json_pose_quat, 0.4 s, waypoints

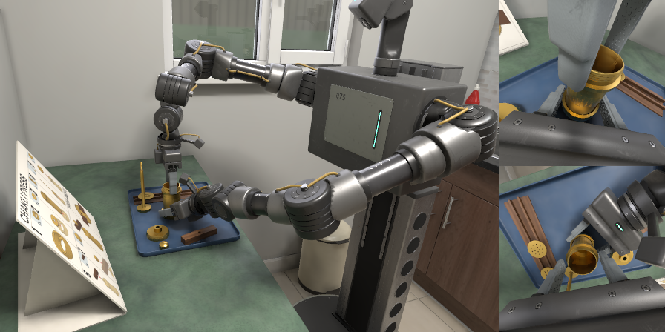R 550 -290 106, 0 0 -100, 18 98 0, 63. L 550 -290 24, 32 -82 -46, -93 -36 0, 63. Camera 867 647 577, -49 -78 -38, -86 51 5
{"right": {"position": [0.550, -0.290, 0.106], "rotation": [0.001, -0.092, -0.996, 0.000], "gripper": 0.063}, "left": {"position": [0.550, -0.290, 0.024], "rotation": [0.291, 0.706, -0.483, 0.428], "gripper": 0.063}}

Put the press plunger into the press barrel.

{"right": {"position": [0.551, -0.292, 0.139]}, "left": {"rotation": [0.291, 0.705, -0.483, 0.429], "gripper": 0.053}}
